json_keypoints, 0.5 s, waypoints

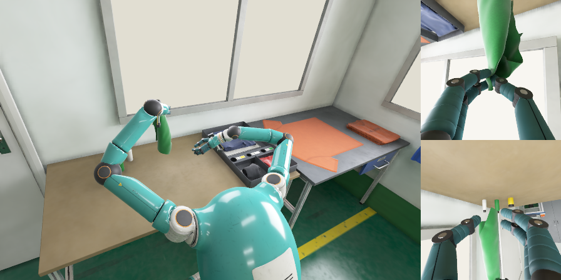R 532 -46 987, 45 70 -55, -84 54 0, 34, tips 0 -26 145, 12 25 147, -12 25 146. L 623 111 1209, 78 -42 -47, 48 88 0, 0, tips 0 5 146, 12 -8 146, -12 -7 147. Base. Camera -370 435 1727, 70 -45 -55, -49 -87 8
{"right": {"points": [477.7, -130.7, 1052.1, 554.9, -60.9, 986.5, 509.4, -31.4, 986.8], "thumb": [0.0, -26.3, 145.3], "index": [11.5, 25.2, 146.9], "middle": [-11.5, 24.9, 146.5]}, "left": {"points": [530.0, 161.1, 1265.0, 628.0, 119.6, 1208.6, 618.5, 102.0, 1208.6], "thumb": [0.0, 4.9, 145.8], "index": [11.5, -7.8, 146.1], "middle": [-11.5, -6.7, 147.0]}, "base": [0.0, 0.0, 0.000]}

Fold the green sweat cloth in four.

{"right": {"points": [504.2, -121.1, 1044.8, 565.8, -38.0, 978.2, 515.0, -18.2, 978.3], "thumb": [0.0, -25.8, 145.5], "index": [11.5, 25.4, 147.0], "middle": [-11.5, 24.6, 146.5]}, "left": {"points": [530.4, 180.0, 1267.6, 616.6, 117.9, 1210.9, 603.4, 102.8, 1211.0], "thumb": [0.0, -20.6, 130.8], "index": [11.5, 9.1, 138.0], "middle": [-11.5, 13.7, 136.8]}, "base": [0.0, 0.2, 0.000]}
